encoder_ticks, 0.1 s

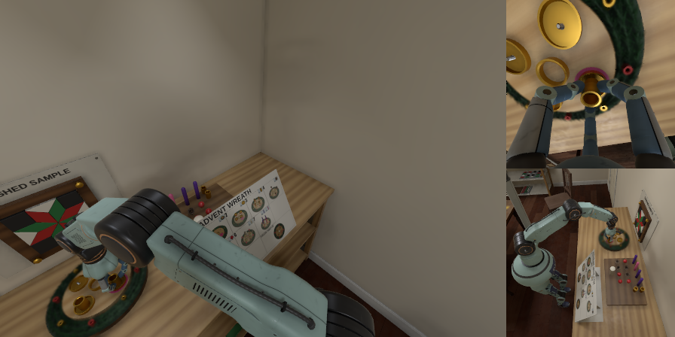R joints -24 58 64 0 51 167, 590 274 71, 2 5 -100, -81 -59 -5, 23, tips 0 -19 146, 17 9 146, -18 9 146. Torso joints 315. Base. Camera 30 149 782, 56 -57 -60, -71 -70 0
1779,2713,2781,2053,2623,3950,23,0,-19,146,17,9,146,-18,9,146,315,0,0,2048

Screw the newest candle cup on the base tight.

1777,2713,2783,2047,2620,3944,8,0,-11,142,7,4,142,-9,5,143,315,0,0,2048
